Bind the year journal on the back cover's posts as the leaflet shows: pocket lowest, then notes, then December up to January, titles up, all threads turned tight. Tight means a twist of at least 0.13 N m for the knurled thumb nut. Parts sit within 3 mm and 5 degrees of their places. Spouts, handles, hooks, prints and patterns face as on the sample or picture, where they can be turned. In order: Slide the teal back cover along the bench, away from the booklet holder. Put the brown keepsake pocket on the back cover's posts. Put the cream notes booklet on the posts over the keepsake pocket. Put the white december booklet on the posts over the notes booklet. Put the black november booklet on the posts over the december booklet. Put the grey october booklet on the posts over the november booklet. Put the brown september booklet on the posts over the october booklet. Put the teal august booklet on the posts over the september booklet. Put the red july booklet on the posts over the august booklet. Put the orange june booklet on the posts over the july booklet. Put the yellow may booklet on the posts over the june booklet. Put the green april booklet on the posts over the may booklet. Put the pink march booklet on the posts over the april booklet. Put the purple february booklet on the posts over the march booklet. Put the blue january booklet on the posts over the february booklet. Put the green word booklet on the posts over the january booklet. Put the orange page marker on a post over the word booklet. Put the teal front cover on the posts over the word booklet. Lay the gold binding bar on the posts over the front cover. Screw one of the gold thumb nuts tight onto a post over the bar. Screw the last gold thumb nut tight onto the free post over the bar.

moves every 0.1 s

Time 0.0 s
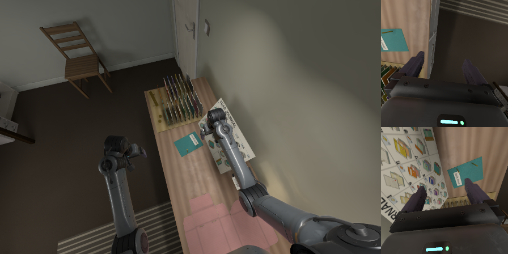C564 R529698332500600500405500468094e559651247 L426690295500600500405500468094e451650211 E481563

hold
B501501498
B502504493
B504508487
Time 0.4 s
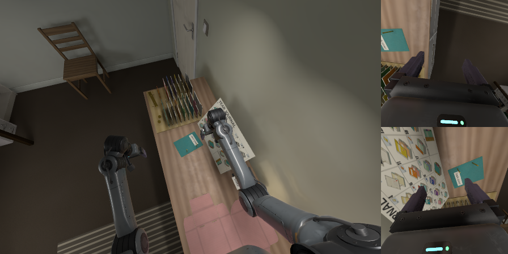C564 R529698332500600500405500468094e559651247 L426690295500600500405500468094e451650211 E481563

B507512480
B509516474
B511520467
B514523461
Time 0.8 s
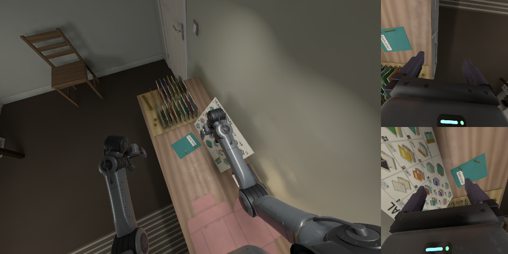C564 R530695334500600500405500470094e559648249 L427688299500600500405500470094e451648213 E481563

B516526455
B518530450
B520533445
B521535440
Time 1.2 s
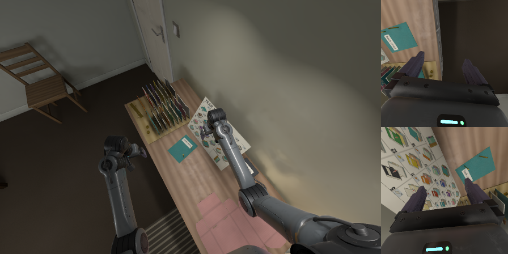C563 R530694336500600500404500471094e559647251 L426687303500600500404500471094e450646216 E481563

B523537436
B525540432
B526542428
B528544425
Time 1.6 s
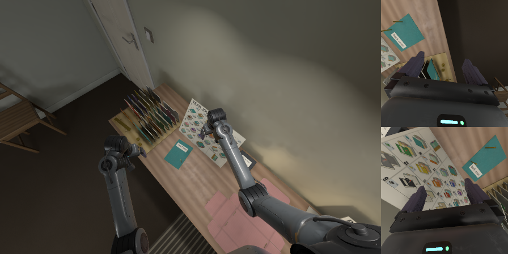C563 R527694340500600500404500471094e556647255 L423686307500600500404500471094e447646219 E481563

B529545422
B529546421
B530547419
B531547418
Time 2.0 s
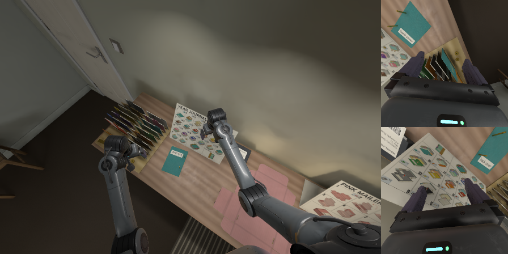C563 R529696334500600500404500472094e557649248 L425688301500600500404500472094e448648213 E481563

B531548417
B531548417
B531548418
B530547419
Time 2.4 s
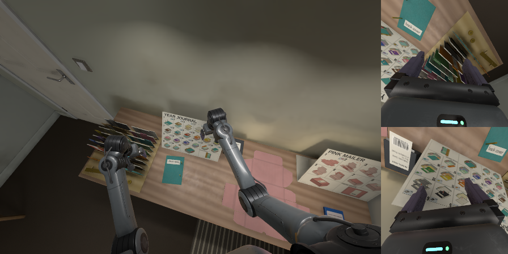C563 R527696338500600500405500470094e557649253 L423688303500600500405500470094e448648216 E481563

B529546420
B528544423
B528543425
B526542428
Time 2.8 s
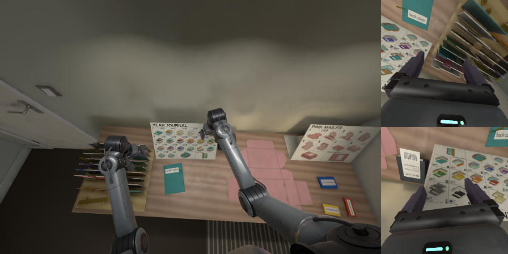C563 R532695336500600500404500471094e561648251 L428688302500600500404500471094e453648215 E481563

B525540432
B523537437
B521534441
B520532445
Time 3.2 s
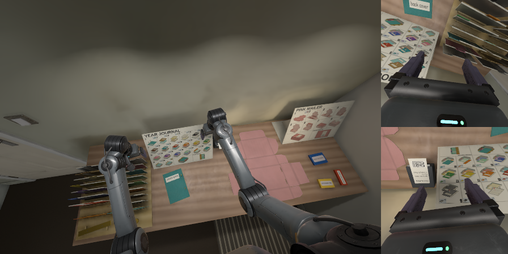C563 R531697334500600500405500470094e560650249 L427689300500600500405500470094e451649213 E481563

B518530450
B515526456
B513522462
B511519467
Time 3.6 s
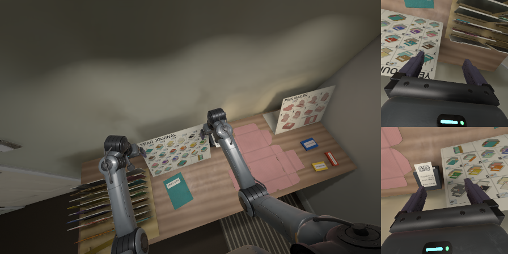C563 R529694335500600500405500469094e558647250 L425687300500600500405500469094e450647214 E481563

B509516474
B507512481
B504508487
B502504493
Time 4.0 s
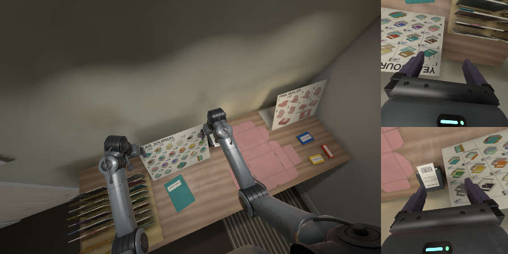C563 R529696335500600500405500469094e559649250 L426688299500600500405500469094e450649215 E481563

hold
hold
hold
hold
R500503500 L500503500
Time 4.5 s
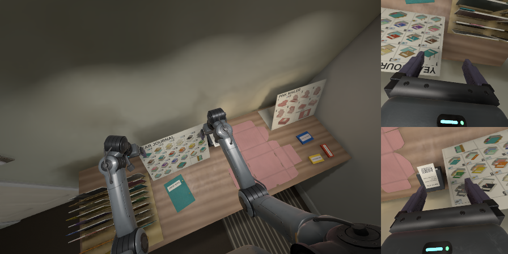C563 R529696335500600500405500469094e559649250 L426689299500600500405500469094e450649215 E481563

R500509500e500509500 L500509500e500509500
R500516500e500518500 L500516500e500518500
R500518499e500521500 L500518499e501521501
R500514500e500515500 L500514500e501515501
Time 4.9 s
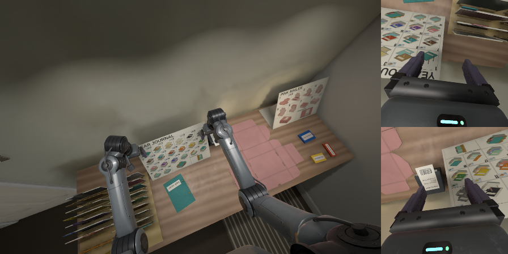C563 R529697332500600500405500467094e559650248 L426689295500600500405500468094e451649211 E481563

Re500507500 L500507501e500507500
hold
hold
R500501500
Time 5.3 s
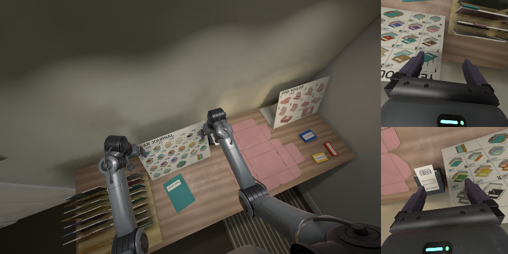C564 R526696333500600500405500468094e556650248 L423689297500600500405500468094e448649212 E481563

hold
E501500
E515502
E543505
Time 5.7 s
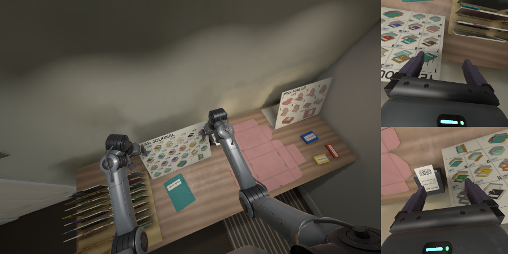C564 R528697333500600500405500470094e556650247 L424689298500600500405500470094e447649213 E483564

E577508
E606511
E623512
E623513
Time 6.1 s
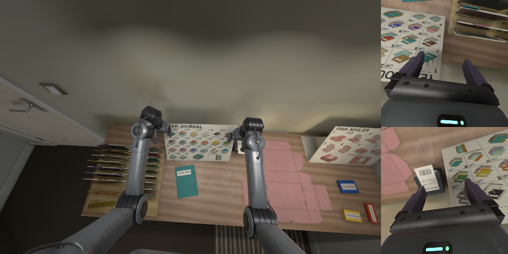C566 R567697313500600500401500510094e559650223 L458689323500600500401500510094e445649236 E509566

E607511
E577508
hold
hold
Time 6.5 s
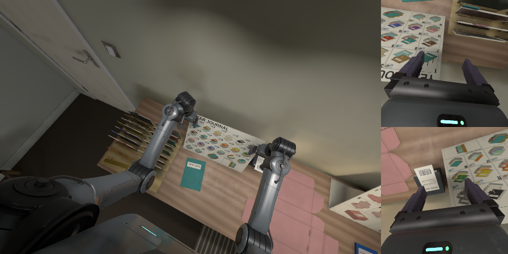C568 R593696283500600500411500546094e553649202 L496688331500600500411500546094e452648255 E528568

hold
hold
hold
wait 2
R494501498500501500460 L494500498501500502460
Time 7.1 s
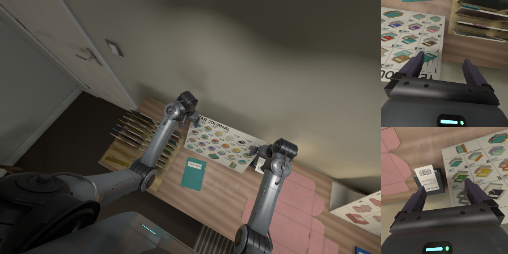C568 R594696281500600500412500548094e552649201 L498688331500600500412500548094e452648256 E529568

R487502495500503499460 L488500497503500504460
R475505490500506499460 L478500493506500507460
R465507486500509498500 L469500490508501510500
R456509483500511498460 L460500488510501513460
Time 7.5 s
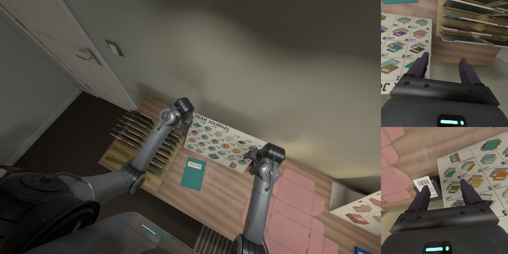C568 R581698276503600500418502558067e549651193 L486688328487599511414483548067e441651254 E529568

R451510481500512498460 L456499487511501515460
R449510481501512498472 L454499486511501515460
R449510480501512497500 L454499486512501514500
R449511480501512498500 L455499486512501511500
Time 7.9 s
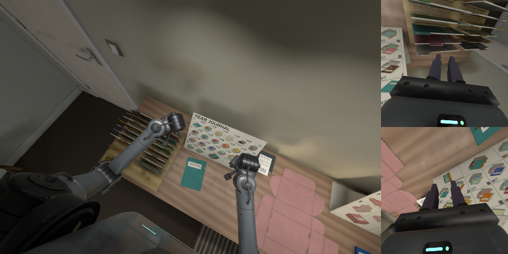C568 R559703267507600500431505572032e548652179 L466688322466590529421456543020e416649255 E529568

R450513481501513498500 L456500487511502508500
R451516481501513498500 L458501486510503504500e443479497
R452519482501512498500 L459501486510504500500e440471498
R452521482501511498500 L459501487510505497500
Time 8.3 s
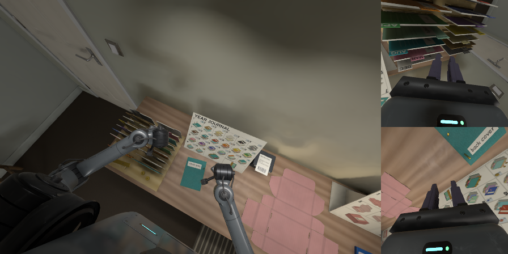C568 R537710259511599500446506584032e553651172 L447688316465582545425447539020e390639255 E529568

R454522483501511498500 L460501488510505496500
R460521485501510498500 L467501489509505495500e452439538
R467517488501508499500 L473501490507504495500
R476512491501506499500 L481501493504503496500
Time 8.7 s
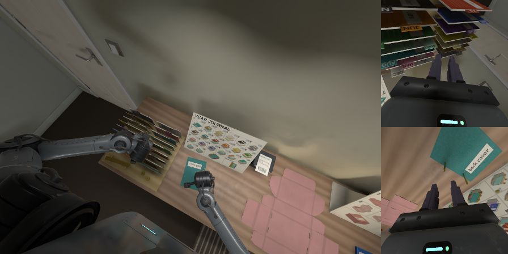C568 R521718252514599500458506591032e555651175 L433688311474578557424447538020e368613271 E529568

R483508494500504500500 L485501496503502498500
R492504497500502500500 L491502498
hold
hold
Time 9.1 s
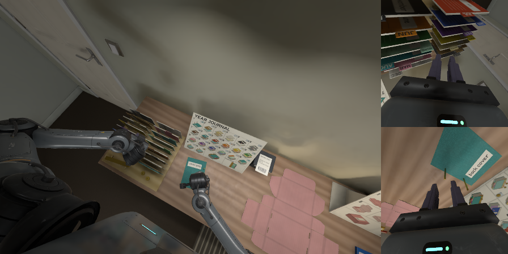C568 R517720251514599500461506592032e554651176 L430688310476577559424447538020e369603282 E529568

hold
L500500501
hold
R500502500500500501500
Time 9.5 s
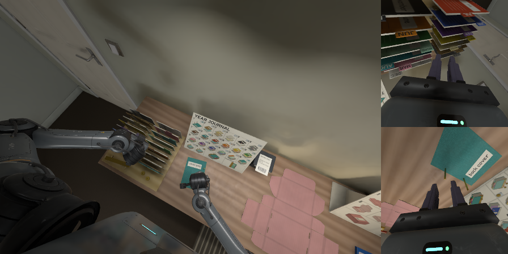C568 R517720251514599500461505592032e554651176 L430688310476577559424447538020e368604281 E529568

R499505500500500502500
R499511500500500503500
R498519500500500504500
R498524499500500506500
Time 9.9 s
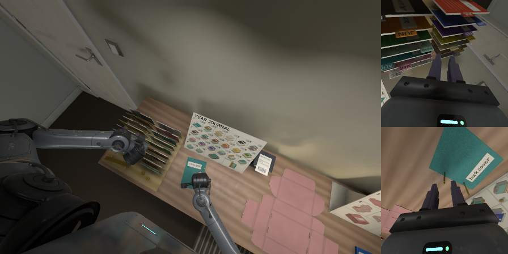C568 R517727251508600500460503592032e548652173 L430688310476577559424447538020e368604281 E529568

R498526499500500507500
R499523499500500506500
R499516500500500504500
R499510500
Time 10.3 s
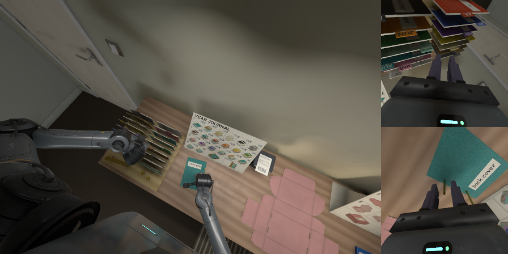C568 R516735251500600500460501592032e536652169 L430688310476577559424447538020e368604281 E529568

R500504500501500501500
hold
R500500500500500500500
hold
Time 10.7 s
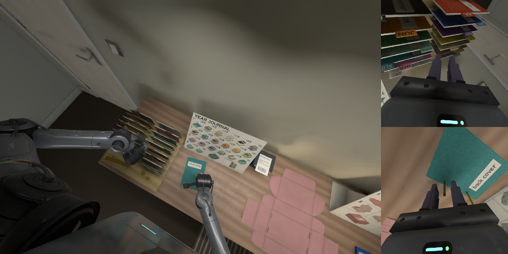C568 R516736251500600500460500592032e535652168 L430688310476577559424447538020e368604281 E529568

hold
R500500500500500500468
hold
hold
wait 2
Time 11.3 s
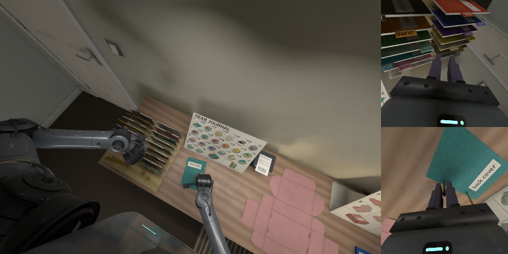C568 R516736251500600500460500592007e535652169 L430688310476577559424447538020e368604281 E529568

hold
hold
hold
R501499499 L501500501500501499500
R501498498 L501501504498503498500
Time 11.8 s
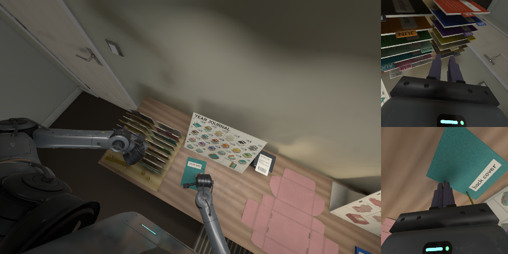C568 R516736251500600500460500592004e536652168 L430688310477577559424448538020e369603283 E529568

R502497498500499500500 L499501508497505499500e506478523
R502498497500498500500 L498502507497505500500e506475524
R503498496 L498501506498504499500e506473520
R503498496500499500500 L496501504498503499500e503475515
